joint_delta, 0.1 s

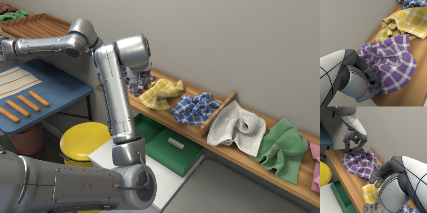R joints 44 18 -25 116 33 -98 21, 641 -47 1171, 7 5 -100, 82 57 9, 45, tips 14 20 134, 25 81 135, 7 81 135, -11 43 71. L joints 49 44 -46 106 43 -72 38, 709 156 1095, 3 -1 -100, -92 39 -3, 0, tips 18 -46 133, 26 -57 135, 6 -55 134, -11 -46 61. Torso joints 876. Base. Camera 137 -571 1637, 62 51 -60, 67 -74 7

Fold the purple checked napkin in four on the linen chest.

R500500500500500500500499t500501501i500500500m500500500r500501499 L501501500501502498500500t501483493i497509496m500506497r500501500 B500500500
